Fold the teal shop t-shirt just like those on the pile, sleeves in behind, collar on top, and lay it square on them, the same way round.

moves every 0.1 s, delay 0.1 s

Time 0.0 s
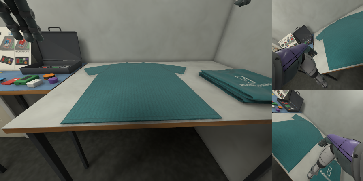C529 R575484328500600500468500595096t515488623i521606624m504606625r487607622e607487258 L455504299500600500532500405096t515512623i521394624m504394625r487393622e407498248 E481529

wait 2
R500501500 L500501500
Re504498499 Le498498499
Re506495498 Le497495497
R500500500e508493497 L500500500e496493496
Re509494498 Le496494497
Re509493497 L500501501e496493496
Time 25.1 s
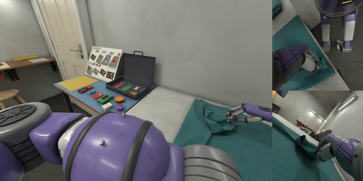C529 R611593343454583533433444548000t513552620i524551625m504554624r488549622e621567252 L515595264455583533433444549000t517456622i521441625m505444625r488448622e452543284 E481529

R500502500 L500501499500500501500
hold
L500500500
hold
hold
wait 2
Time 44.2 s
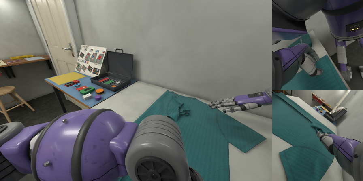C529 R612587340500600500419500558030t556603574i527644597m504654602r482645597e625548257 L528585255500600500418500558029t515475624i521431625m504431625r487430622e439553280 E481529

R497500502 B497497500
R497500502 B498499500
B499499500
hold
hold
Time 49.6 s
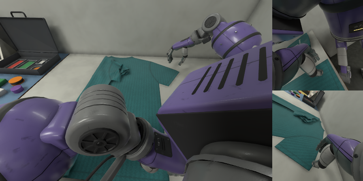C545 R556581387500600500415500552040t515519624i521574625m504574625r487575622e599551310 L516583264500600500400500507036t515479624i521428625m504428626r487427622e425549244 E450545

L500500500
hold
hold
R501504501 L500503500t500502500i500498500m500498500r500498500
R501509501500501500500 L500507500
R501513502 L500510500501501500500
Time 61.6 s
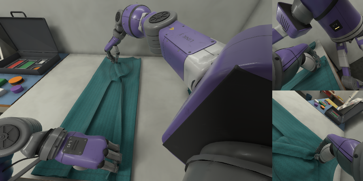C545 R469585398517598499402517497000t516543622i520557625m504554624r487552622e522529339 L485590266541591497409541507000t518454621i522440626m504443625r487447622e411569209 E450545

R501499498500502503500t499470503i500520501m500522502r500519499 L501498500501500507500t498532503i499479500m500482500r500480499
R501499498501502503500t499479501i500516500r500509499 L501498500501500507500t499521501i500486500m500487500
R501499497501502503500t500492500i500508500r500505499 L502498501501500507500t500508500i500495500m500495500
R502499498500502503500t500499500 L502498501501500507500
R502499498500502503500 L501499501501500507500
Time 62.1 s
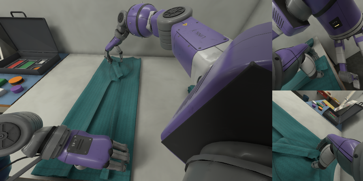C545 R470585397512599500401512501050t515514624i521579625m504579625r487577622e531527341 L485589267529596498405529507050t515486624i521421625m504421625r487421622e410565212 E450545

R501500498500502504500 L501499500500500507500t500499500e497488507
R501500498500503504500 L501498500500500507500
R501500498500503503500 L501499501501500507500
R501500499501502503500 L501499501501500507500
R501500499501502503500 L501499501501500508500
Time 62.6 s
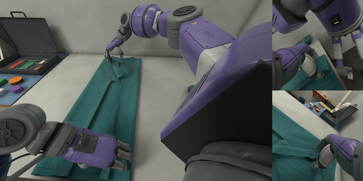C545 R470585396507600499400507506050t515514624i521580625m504579626r487580621e537526341 L485589267517599499402517507050t515486624i521421625m504421625r487421622e409560216 E450545

R501500499500502503500 L501499501501500508500
R500500499500502503500 L501500501500500507500
R500500500500502503500 L501500501500500507500
R500499500501502503500 L501499501501500508500
R499500499501502504500 L499499501501500509500
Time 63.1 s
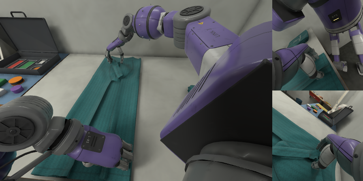C545 R470585395501600500400501510050t515514624i521580625m504579626r487580621e542526341 L485589267503600500400503507050t515486624i521421625m504421625r487421622e410555221 E450545

R497501499500503506500 L496500501501500510500
R494502499500503507500 L493501502501500510500
R492502499500502506500 L490501503501500511500
R490502499500502506500 L488500502500500511500
R489502499500502506500 L487500502500500510500
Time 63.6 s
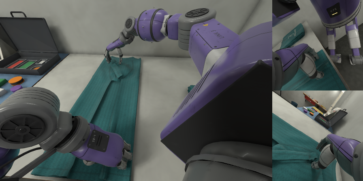C545 R468585395492600501401492514050t515514624i521580625m504579626r487580621e545528341 L482589268486599502401486507050t515486624i521421625m504421625r487421622e410549226 E450545

R489502499500502504500 L487500502501500506500
R488502498500502502500 L486501501
R486501498500502500500 L484501500500500501500
R485501499500502500500 L483501501
R484501501500502500500 L482500501
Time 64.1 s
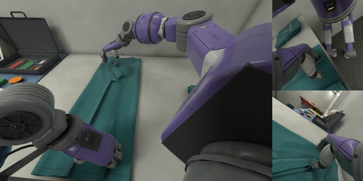C545 R461586394486599501402486517050t515514624i521580625m504579626r487580621e543529341 L474589269476597502403476507050t515486624i521421625m504421625r487421622e409546224 E450545

R484501501500502500500 L482500500e494497488
R484501500500502500500 L482500500e494496488
R485501500500503500500 L483501500
R487501500 L484501501
R489500500500502500500 L486500501
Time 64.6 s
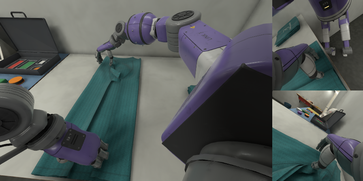C545 R453587394486599501403486521050t515514624i521580625m504579626r487580621e536529341 L465589269476597502403476507050t515486624i521421625m504421625r487421622e406545218 E450545

R493500500500502500500 L488500500500500499500
R496500500500502500500 L490500500
R497496500500503499500 L491497500500500497500
R498492500499503499500 L492493500500500495500
R499486499499503498500 L492488500499500494500
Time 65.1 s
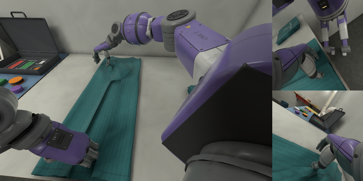C545 R450586394487599501404487525050t515514624i521580625m504579626r487580621e533528341 L459589269478598502403478507050t515486624i521421625m504421625r487421622e404546214 E450545

R501483498500504498500 L493484501499500494500
R500479498500504498500 L495482501500500495500
R500479498499503498500 L495481501500500495500
R499483498499502498500 L497485500499500496500
R500487499 L498489500499500497500
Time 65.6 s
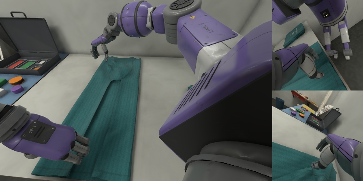C545 R449577393490600501406490531050t515514624i521580625m504579626r487580621e533522341 L456581270488599502401488507050t515486624i521421625m504421625r487421622e403544211 E450545

R500493499 L499494500500500498500
hold
hold
hold
L503500502t500506500i500494500m500494500r500494500
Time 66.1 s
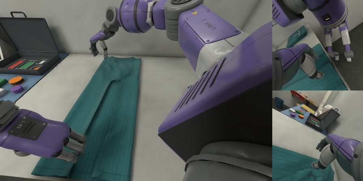C545 R449574393491600501406491532050t515514624i521580625m504579626r487580621e533519340 L455578270492600501401491507050t515486624i521421625m504421625r487421622e403544211 E450545

L506500505t500511500i500489500m500489500r500488500
L508501508499500499500t500516500i500484500m500484500r500484500e502498509
L510502509499500498500t500515501i500483500m500483500r500483499
L510502509500500498500t500514500i500487499m500486500r501489499
L511502509500500498500t500509499r501492500
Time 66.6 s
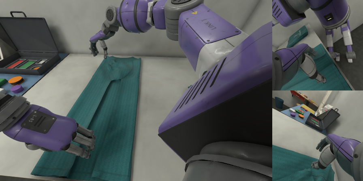C545 R449574393491600501406492532050t515514624i521580625m504579626r487580621e534519340 L459578273493600500400493507088t515504625i521400626m504402625r487401622e404543215 E450545

L509503508500500498500i500498499m500496500
L509504508500500498500
L507505507500500498500r500499500
L507505506500500498500
L506505505500500498500
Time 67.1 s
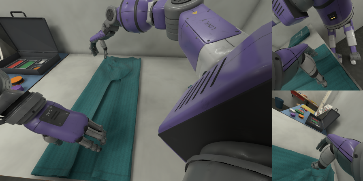C545 R449574393491600501406491532050t515514624i521580625m504579626r487580621e534519340 L464580277497600500400497507096t515510624i521400626m504396625r488395622e406545219 E450545

L504506504500500498500
L503506503
L502507502500500499500
L502508502
L502510502500500499500
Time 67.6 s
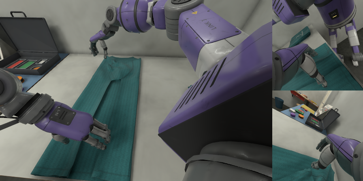C545 R449574393491600501406491532050t515514624i521580625m504579626r487580621e534519340 L466583278499600500400499507096t515510624i521400626m504396625r488395622e407548221 E450545

L501512501
L501513500
L500512500
L500509500
hold
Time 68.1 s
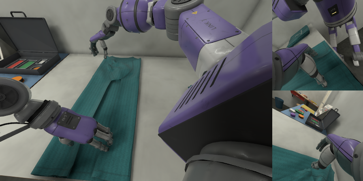C545 R449574393491600501406491532050t515514624i521580625m504579626r487580621e534519340 L466589279500600500400500507096t515510624i521400626m504396625r488395622e408552221 E450545

L500502500
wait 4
L500501500
L500502500
L500503500
hold
